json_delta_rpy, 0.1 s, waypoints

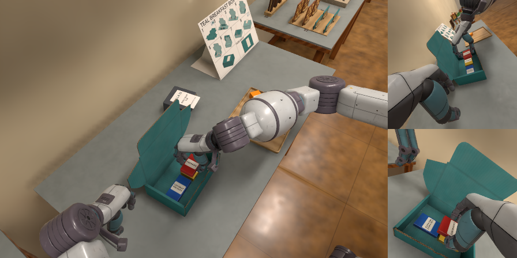R 713 178 123, -1 0 -100, 98 21 -1, 45, tips 22 25 154, 30 90 155, 6 91 154. L 711 460 175, 0 0 -100, -54 84 0, 49, tips 21 -24 153, 30 -93 155, 6 -93 155. Base. Camera 375 533 942, 42 -45 -79, -73 -68 1

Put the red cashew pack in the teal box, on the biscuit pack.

{"right": {"position": {"x": 4.9, "y": 62.4, "z": -3.1}, "rotation": {"roll": 0.2, "pitch": -0.5, "yaw": 0.1}, "grip": 0.26, "thumb": {"thumb_x": 0.8, "thumb_y": 8.8, "thumb_z": -1.0}, "index": {"index_x": -0.1, "index_y": -6.5, "index_z": -1.0}, "middle": {"middle_x": 0.0, "middle_y": -3.2, "middle_z": 0.0}}, "left": {"position": {"x": -0.9, "y": 0.0, "z": -0.5}, "rotation": {"roll": 0.2, "pitch": -0.7, "yaw": -0.3}, "thumb": {"thumb_x": 0.2, "thumb_y": 0.0, "thumb_z": 0.0}, "index": {"index_x": 0.0, "index_y": -0.8, "index_z": 0.0}, "middle": {"middle_x": 0.0, "middle_y": -0.1, "middle_z": 0.0}}}
